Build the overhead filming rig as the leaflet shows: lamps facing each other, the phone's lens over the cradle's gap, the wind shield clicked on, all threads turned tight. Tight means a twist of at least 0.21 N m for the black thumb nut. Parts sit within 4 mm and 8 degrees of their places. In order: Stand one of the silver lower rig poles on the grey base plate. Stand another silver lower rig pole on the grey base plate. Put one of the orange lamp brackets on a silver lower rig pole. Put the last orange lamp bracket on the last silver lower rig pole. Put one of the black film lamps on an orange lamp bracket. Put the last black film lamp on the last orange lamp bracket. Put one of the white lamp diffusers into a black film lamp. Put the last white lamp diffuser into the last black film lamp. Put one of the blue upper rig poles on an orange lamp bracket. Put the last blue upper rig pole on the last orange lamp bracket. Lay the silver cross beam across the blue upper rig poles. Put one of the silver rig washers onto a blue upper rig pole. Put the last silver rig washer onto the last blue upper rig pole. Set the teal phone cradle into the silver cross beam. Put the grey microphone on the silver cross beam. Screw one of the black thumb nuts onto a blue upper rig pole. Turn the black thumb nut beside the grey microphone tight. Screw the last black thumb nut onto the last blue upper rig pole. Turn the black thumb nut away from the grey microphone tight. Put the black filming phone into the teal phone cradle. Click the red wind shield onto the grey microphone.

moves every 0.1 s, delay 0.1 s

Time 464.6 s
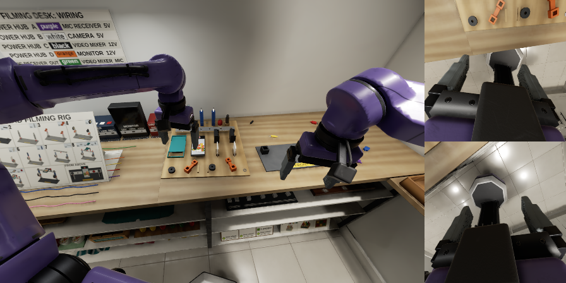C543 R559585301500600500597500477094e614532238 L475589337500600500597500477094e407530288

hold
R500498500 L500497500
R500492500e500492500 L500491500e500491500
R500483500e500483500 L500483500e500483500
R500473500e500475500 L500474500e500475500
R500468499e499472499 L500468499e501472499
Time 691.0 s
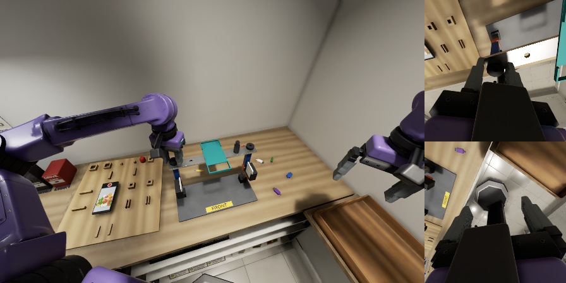C543 R591586297500600500583500445094e627545222 L466609335500600500600500497041e392557295

L500500500500433500500
L500500500500432500500
L500499500500436500500e501487495
L500499500500455500500
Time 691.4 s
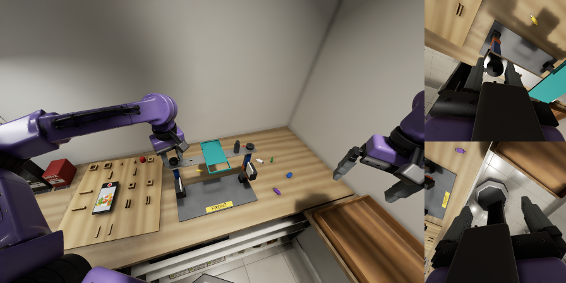C543 R591586297500600500584500445094e627545222 L466610335500600500570501571041e393552294

hold
L500500500
hold
hold
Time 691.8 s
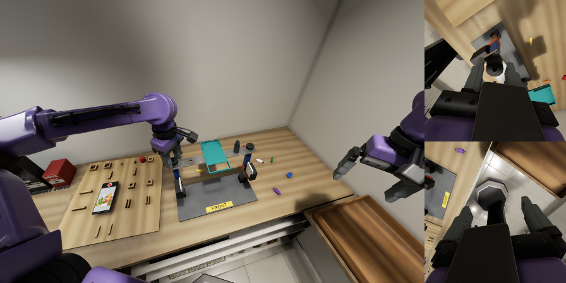C543 R591585297500600500584500445094e626545222 L466609335500600500547501588041e393551294

L500500500501500500460
hold
hold
hold
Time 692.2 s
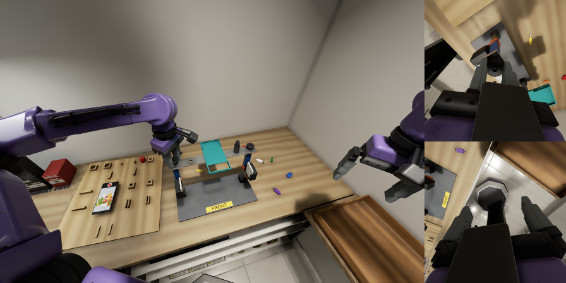C543 R591585297500600500584500445094e626545222 L466609335500600500547500588030e393551294

L500500500500512500500
L500500500500534500500
L500500500500554500500e498512504
L500500500500564500500
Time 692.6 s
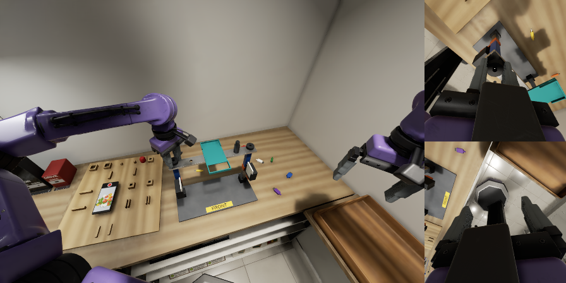C543 R591585297500600500584500445094e626545222 L466609335500600500573500569030e393553294

L500500500500567500500
L500500500500567500500e498514504
L500500500500568500500
L500500500500568500500
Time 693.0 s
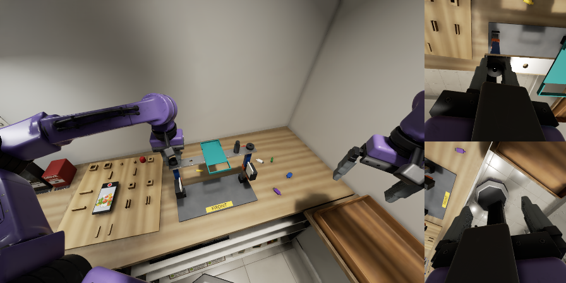C543 R591586297500600500584500445094e626545222 L466609335500600500600500494030e392558295

L500500500500568500500e499513504
L500500500500567500500
L499500500500567500500
L499500500500567500500e500512503
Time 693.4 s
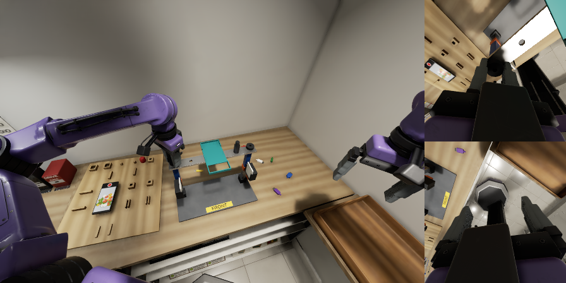C543 R591586297500600500584500445094e627545222 L466610335500600500563500423030e392562297

L499500500500568500500
L499500500500568500500
L499500500500567500500e500512503
L499500500501567500500
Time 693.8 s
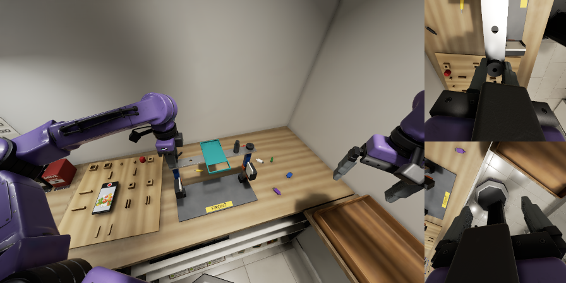C543 R591585297500600500584500445094e626545222 L466609335500600499486499401030e391566298

L499500500501567500500
L499500500501568500500e500512502
L499500500500568500500
L500500501500568500500
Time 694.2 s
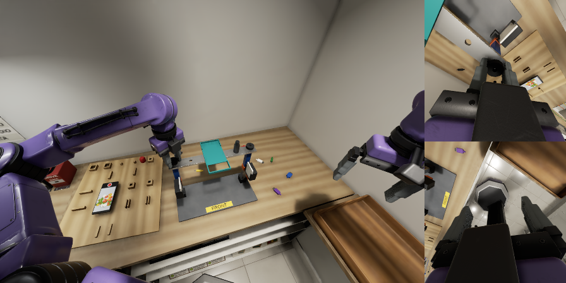C543 R591585297500600500584500445094e626545222 L466609335500600500418500443030e392570299

L500500501500567500500e501513503
L500500500501567500500
L500500500501567500500
L500500500500568500500e502514503
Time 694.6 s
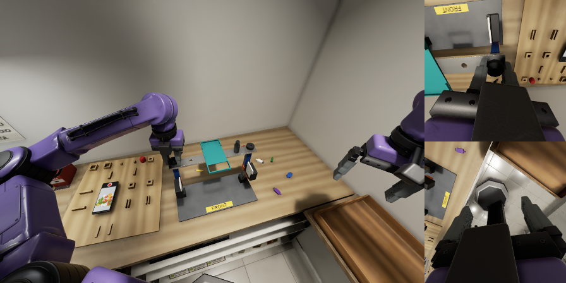C543 R591585297500600500584500445094e627545222 L466609335500600500402500521030e392574299

L500500500500568500500
L500500500500568500500
L500500500500567500500e504515503
L500500500500567500500
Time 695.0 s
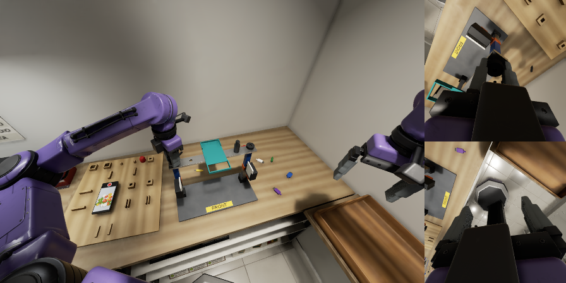C543 R591585297500600500584500445094e626545222 L466609335500600500449500586030e393579300

L500500500500555500500
L500500500500533500500
L500500500500514500500
hold
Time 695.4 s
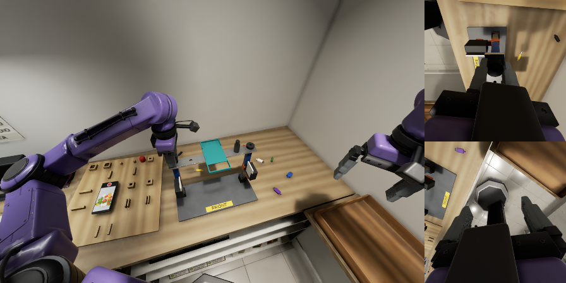C543 R591585297500600500584500445094e626545222 L466609335500600500496500600030e394581301

hold
hold
L501500500500499500510
hold
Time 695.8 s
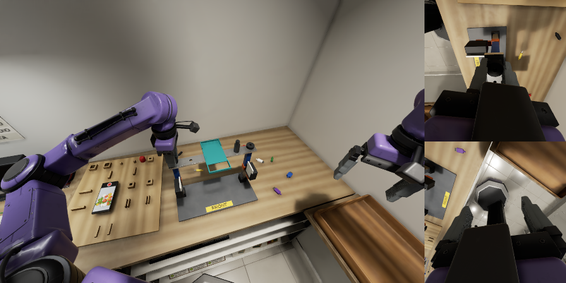C543 R591585297500600500584500445094e626545222 L466609335500600500496500600040e394581301

L500500500500500500500
hold
L500500500500488500500
L500500500500467500500e499494499
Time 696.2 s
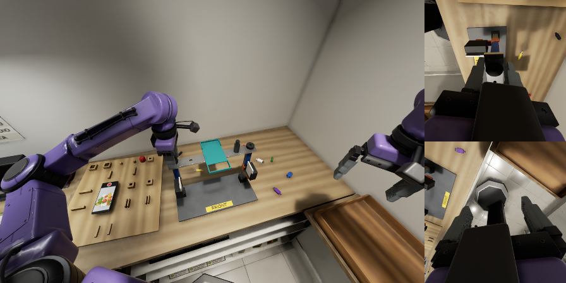C543 R591585297500600500584500445094e626545222 L466609335500600500493500600040e394581301

L500500500500447500500
L500499500500437500500
L500500500500434500500e496488498
L500499500500434500500
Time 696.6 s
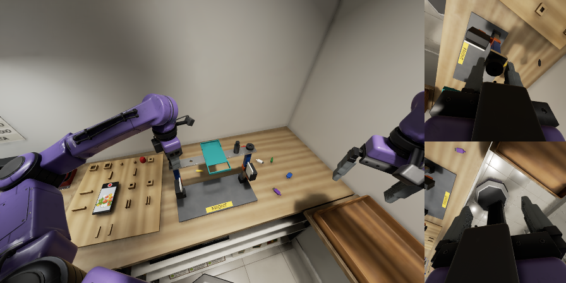C543 R591586297500600500583500445094e627545222 L466610335500600500431500573040e393578300

L500500500500434500500
L499500500500434500500
L500500500500434500500e499488498
L500499500500434500500
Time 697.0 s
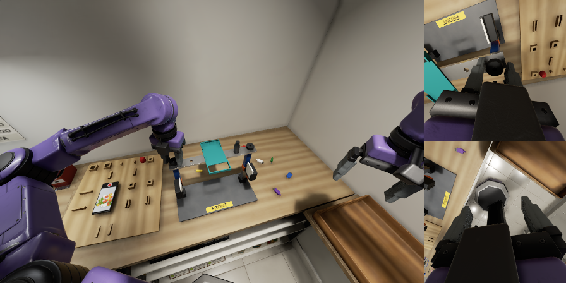C543 R591586297500600500583500445094e627545222 L466610335500600500400500501040e392573299

L500499500500434500500
L500499500500434500500e498490497
L500500500500434501500
L500500500500434501500
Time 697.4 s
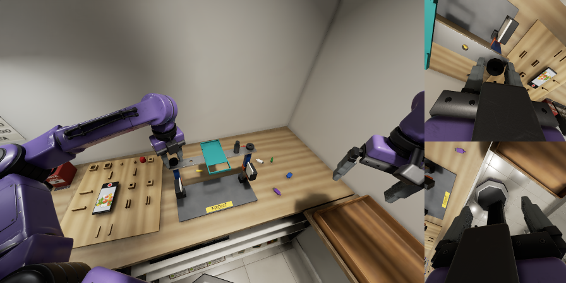C543 R591586297500600500583500445094e627545222 L466610335500600500430500428040e392569298

L500500500500434500500
L500500500500434500500e499490497
L499500499500434500500
L500500499500434500500
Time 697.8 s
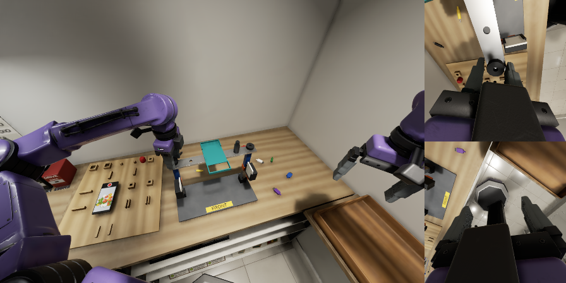C543 R591585297500600500584500445094e626545222 L466610335500600500504500400040e392565297

L500500500500435500500e499490497
L500499500500435500500
L500499500500434500500e501491498
L500500500500434500500
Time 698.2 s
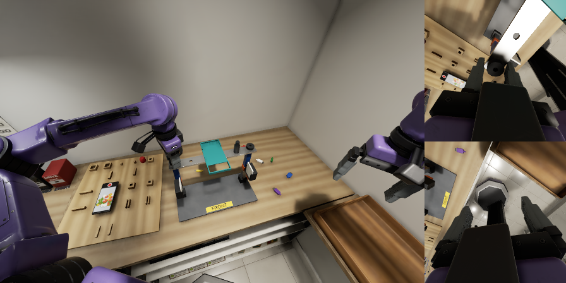C543 R591586297500600500584500445094e627545222 L466610335500600500574500433040e392561296

L500500500500434500500
L500500500500434500500e501489497
L500499500500434500500
L500500500500434500500
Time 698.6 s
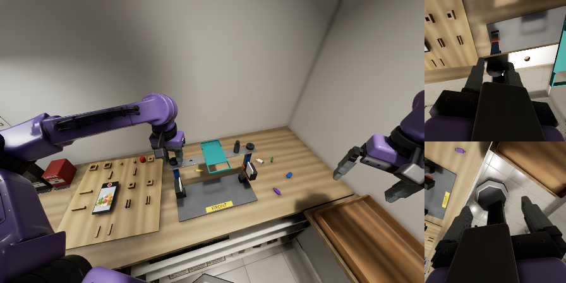C543 R591585297500600500584500445094e626545222 L466610335500600500600500507040e392557295

L500500500500446500500e501491497
L500500500500467500500
hold
hold
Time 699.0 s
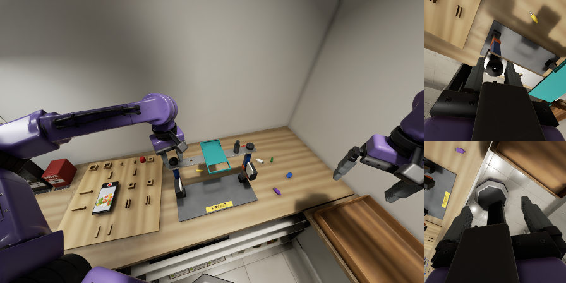C543 R591585297500600500584500445094e626545222 L466610335500600500585500553040e393554295

hold
L500500500500501500460
hold
hold
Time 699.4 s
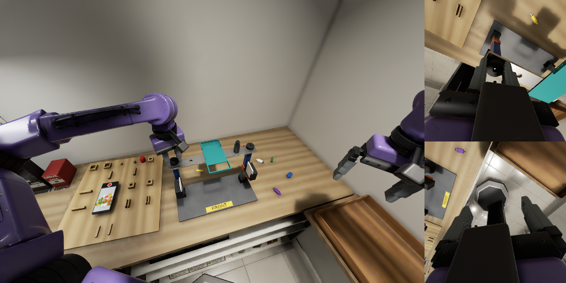C543 R591585297500600500584500445094e626545222 L466610335500600500585500553031e393554295

hold
L500500500500504500500
L500500500500522500500
L500500500500543500500
L500500499500559500500e497512503
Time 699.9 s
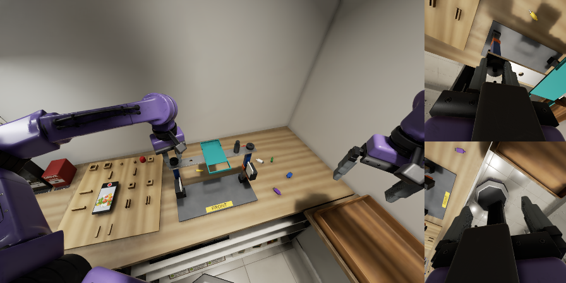C543 R591585297500600500584500445094e626545222 L466610335500600500594500533031e392555295

L500500499500565500500
L499500500500566500500
L499500500500566500500e499512503
L500500500500566500500
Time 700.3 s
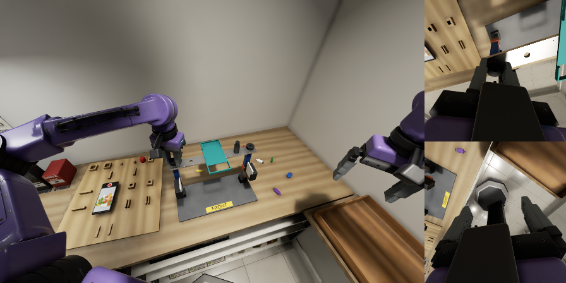C543 R591586297500600500583500445094e626545222 L466610335500600500590500456031e392560296

L500500500500566500500e498514503
L499500500500566500500
L499500500500566500500
L499500500500566500500e499511502
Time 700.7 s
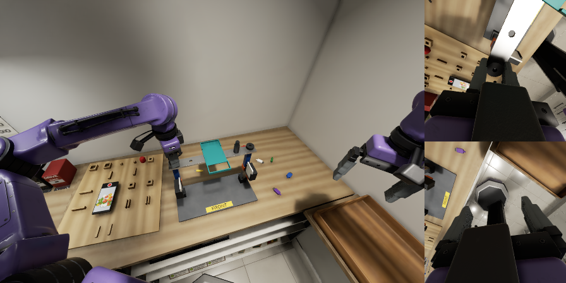C543 R591586297500600500584500445094e626545222 L466610335500600500530500405031e391564297

L499500500500566500500
L499500500500566500500
L499500500500566500500e501511503
L499500500500566500500
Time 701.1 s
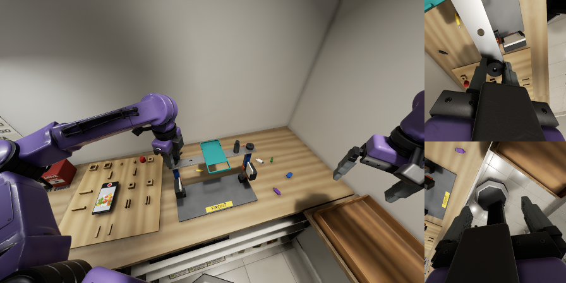C543 R591585297500600500584500445094e626545222 L466610335500600500452500412031e391567298

L499500500501566500500e501514503
L500500500501566500500
L500500500500566500500
L500500501500566500500e502511503
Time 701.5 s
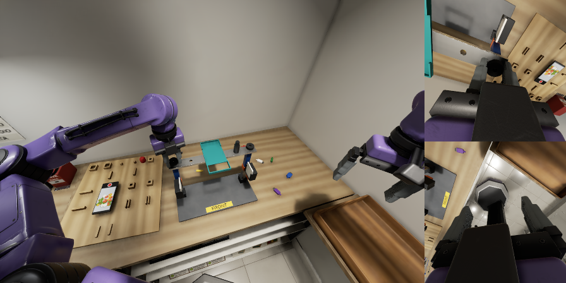C543 R591586297500600500584500445094e627545222 L466610335500600500403500474031e392572299

L500500501500566500500
L500500500500566500500e502514503
L500500500501566500500
L500500500501566500500
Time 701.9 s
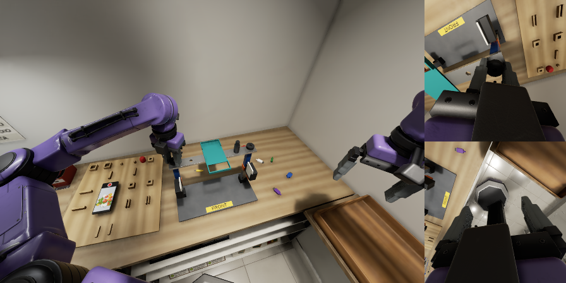C543 R591585297500600500584500445094e626545222 L466610335500600500414500551031e393576300

L500500500500566500500e504516503
L500500500500566500500
L500500501500562500500
L500500500500544500500
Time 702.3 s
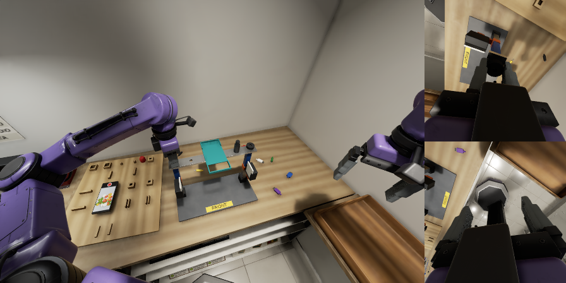C543 R591585297500600500584500445094e626545222 L466609335500600500477500597031e394581301

hold
hold
hold
hold
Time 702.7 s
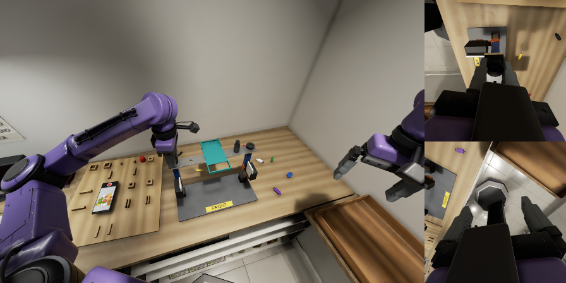C543 R591585297500600500584500445094e626545222 L466609335500600500496500600031e394582301

L501500500500500500510
hold
hold
hold
L499500500500488500500
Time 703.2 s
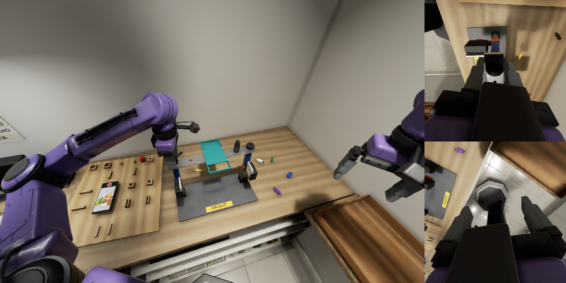C543 R591585297500600500584500445094e626545222 L466609335500600500496500600041e394582301

L499500500500467500500
L499500500500448500500e496490497
L500499500500437500500
L500499500500434500500
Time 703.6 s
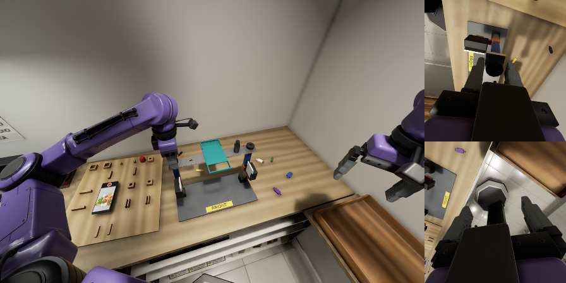C543 R591585297500600500584500445094e626545222 L466610335500600500456500590041e393579300

L500499500500434500500e498488498
L500500500500434500500
L500500500500434500500
L500500500501434500500
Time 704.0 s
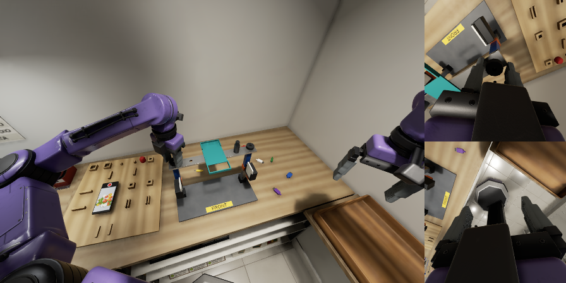C543 R591585297500600500583500445094e626545222 L466610335500600500405500530041e392574299

L500499500500434500500e498487497
L500500500500434500500
L500500500500434500500e499491498
L500500500500434500500
